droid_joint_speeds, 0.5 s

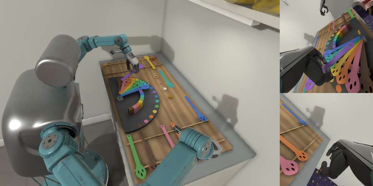R joints 124 67 -93 93 80 -69 28, 632 -398 123, 0 0 -100, 100 0 0, 13, tips 17 27 106, 17 67 108, 6 43 74. L joints 116 67 -82 107 108 -68 -18, 542 258 111, 0 1 -100, -54 84 1, 6, tips 18 -31 107, 18 -61 108, 6 -44 71. Torso joints 124. Base. Camera 301 -587 719, 24 70 -67, 95 -32 1

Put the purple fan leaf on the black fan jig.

[0.00, 0.00, 0.00, 0.00, 0.00, -0.01, 0.00, 0.87, 0.000, 0.000, 0.000, 0.000, 0.000, 0.000, 0.000, 0.000, 0.000, -0.02, -0.43, 0.00, -0.08, 0.22, -0.05, -0.37, 0.96, 0.000, 0.000, 0.000, 0.000, 0.000, 0.000, 0.000, 0.000, 0.000, -0.002, 0.000, 0.000, 0.000]
